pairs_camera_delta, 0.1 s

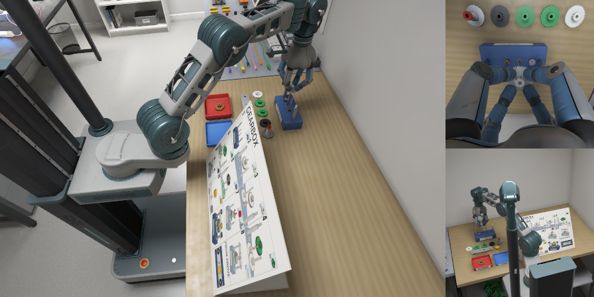R 254 -234 861, 5 60 80, 64 -63 44, 23, tips 0 -21 157, 21 0 158, 0 21 158, -21 0 158. Base. Camera 1553, -5 -60 -80

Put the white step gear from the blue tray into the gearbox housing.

position x=+1 y=+10 z=+13 grip=-15 thumb thumb_x=+0 thumb_y=+8 thumb_z=-4 index index_x=-13 index_y=+0 index_z=-6 middle middle_x=+0 middle_y=-14 middle_z=-7 ring ring_x=+13 ring_y=+0 ring_z=-6 | base forward=+0 left=+0 turn_left=+0.0
